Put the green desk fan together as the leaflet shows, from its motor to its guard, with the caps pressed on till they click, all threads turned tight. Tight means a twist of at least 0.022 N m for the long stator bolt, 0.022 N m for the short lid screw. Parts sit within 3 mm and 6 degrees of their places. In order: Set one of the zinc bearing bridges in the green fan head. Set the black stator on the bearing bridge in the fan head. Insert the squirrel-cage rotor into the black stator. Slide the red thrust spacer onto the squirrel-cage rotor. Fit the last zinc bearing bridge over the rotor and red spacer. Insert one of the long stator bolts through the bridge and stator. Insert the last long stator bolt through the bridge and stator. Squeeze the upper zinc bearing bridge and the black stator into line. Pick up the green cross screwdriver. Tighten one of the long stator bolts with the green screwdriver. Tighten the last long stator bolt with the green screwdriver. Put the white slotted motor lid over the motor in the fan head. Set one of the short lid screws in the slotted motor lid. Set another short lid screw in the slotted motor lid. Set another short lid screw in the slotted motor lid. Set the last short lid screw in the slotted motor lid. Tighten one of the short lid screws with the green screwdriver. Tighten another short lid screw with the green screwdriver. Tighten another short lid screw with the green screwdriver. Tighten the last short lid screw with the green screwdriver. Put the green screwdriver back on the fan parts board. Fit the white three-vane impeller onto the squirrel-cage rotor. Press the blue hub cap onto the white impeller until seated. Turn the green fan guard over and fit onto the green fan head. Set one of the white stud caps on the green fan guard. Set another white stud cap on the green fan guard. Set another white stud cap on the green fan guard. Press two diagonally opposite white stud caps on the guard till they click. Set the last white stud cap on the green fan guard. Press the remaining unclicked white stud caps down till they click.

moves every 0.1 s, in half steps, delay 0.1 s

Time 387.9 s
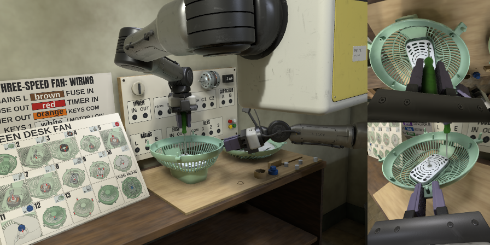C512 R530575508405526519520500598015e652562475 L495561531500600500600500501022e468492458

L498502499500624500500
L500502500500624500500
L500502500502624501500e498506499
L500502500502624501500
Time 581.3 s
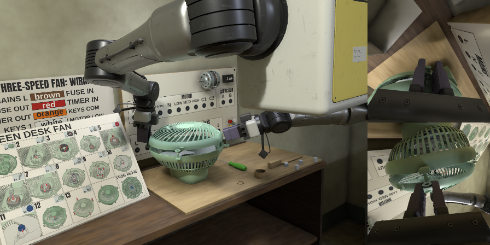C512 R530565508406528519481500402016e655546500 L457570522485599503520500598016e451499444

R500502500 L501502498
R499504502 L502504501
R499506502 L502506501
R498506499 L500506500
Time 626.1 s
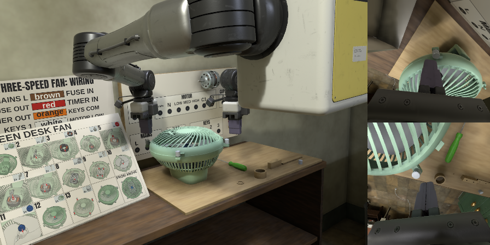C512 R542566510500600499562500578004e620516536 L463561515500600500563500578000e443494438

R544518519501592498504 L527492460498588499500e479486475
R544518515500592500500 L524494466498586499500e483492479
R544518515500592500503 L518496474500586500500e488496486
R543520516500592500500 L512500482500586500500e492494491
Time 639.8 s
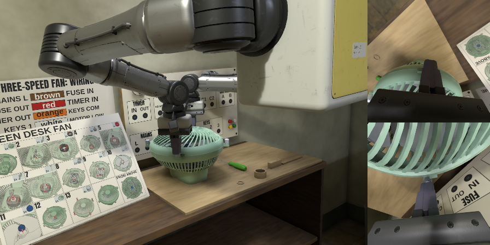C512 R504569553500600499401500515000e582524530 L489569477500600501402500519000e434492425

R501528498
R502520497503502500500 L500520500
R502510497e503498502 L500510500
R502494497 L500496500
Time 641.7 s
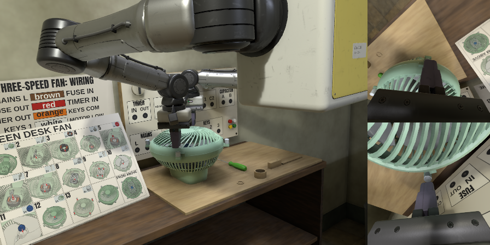C512 R504566553500600500401500516000e583523531 L489566477500600500402500519000e434491425

R499520502 L499520502
R498518499 L500516500
R501516498 L501516498
R501520498 L501520498
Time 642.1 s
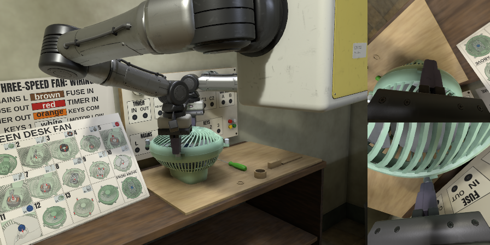C512 R504569553500600500401500516000e583524530 L489569477500600500402500519000e434492425

R501528498 L501528498
R501534498 L501534498
R502536497 L501536498
R502534497 L501534498
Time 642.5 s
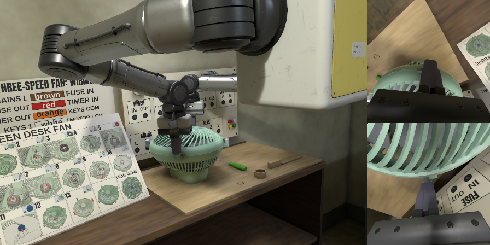C512 R504569553500600499401500516000e582524530 L489569477500600501402500519000e434492425

R502522497 L500524497
R502510497 L500510497e502498504
R502494497 L500494497
R502480497 L500480497
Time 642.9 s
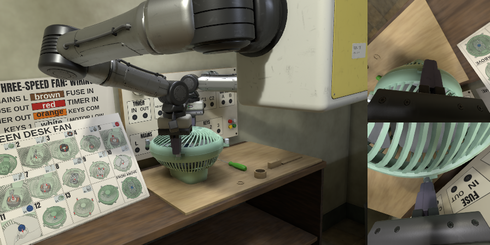C512 R504569553500600499401500516000e582524531 L489569477500600501402500519000e434492425

R501470498 L501470498
R499470502 L499470502
R499480502 L499480502
R500490500 L500490500
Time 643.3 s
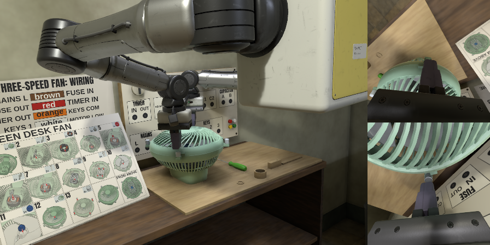C512 R504564553500600500401500516000e583522531 L489564477500600500402500519000e433488425

R501496498
hold
L500500500
hold
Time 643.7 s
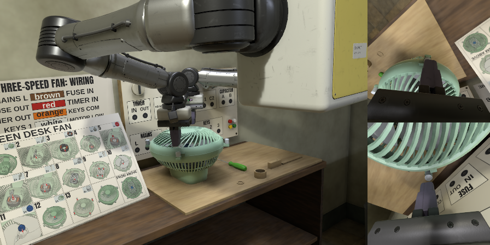C512 R504563553500600500401500516000e583522532 L489563477500600500402500519000e433488425

hold
hold
R520492491500500500509 L479486504500500500510
R543482481500500500518e548496513 L457470509500500500518
R564474471 L439456513
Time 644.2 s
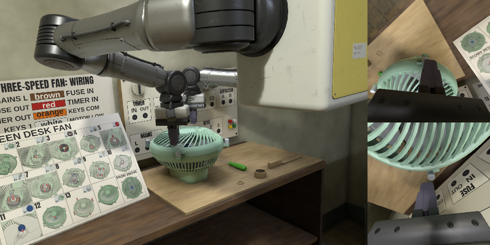C512 R508561551500600500401500516003e588521533 L485560478500600500402500519000e432486422

R570470466500500500526 L432452515500500500529
R577468464 L426448516
R578468462498500499518 L425448514500500500530
R578468462 L424446516
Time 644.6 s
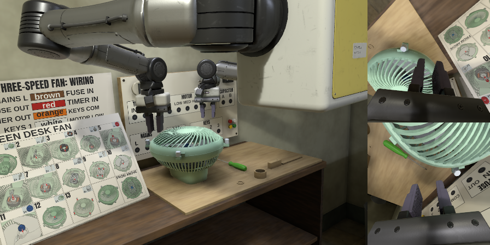C512 R524554543500600501401500516037e604521535 L470549481500600500402500519027e428479415

R574468464498500499507 L426448516500500500517
R562474470e562484503 L442458513e495474483
R546480478e548476504 L458470508
R526488490e528480504 L475484506
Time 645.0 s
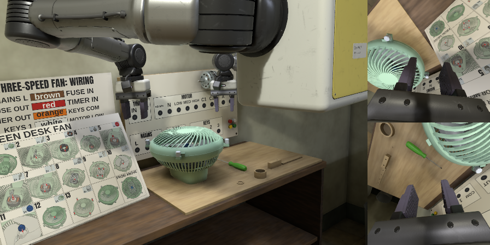C512 R536549537500600500401500516044e617518535 L457540483500600500402500519044e426474410

R511494496 L489494504
hold
L500500500
hold
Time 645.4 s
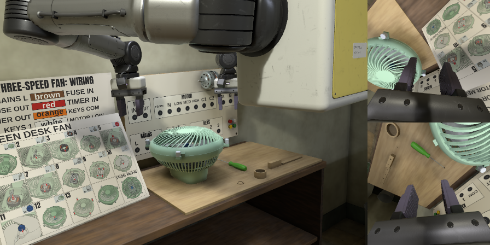C512 R538548537500600500401500516044e618516536 L456539484500600500402500519044e426474410

hold
hold
hold
hold
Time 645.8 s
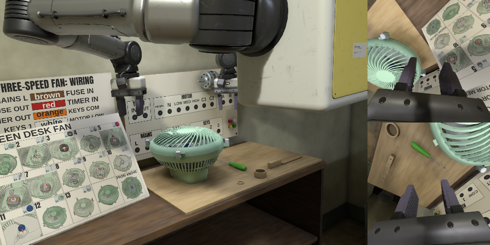C512 R538548537500600500401500516044e618516536 L456539484500600500402500519044e426474410

hold
hold
hold
hold
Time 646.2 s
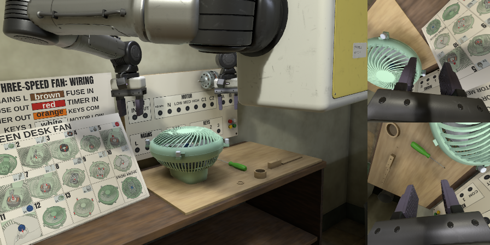C512 R538548537500600500401500516044e618516536 L456539484500600500402500519044e426474410

done
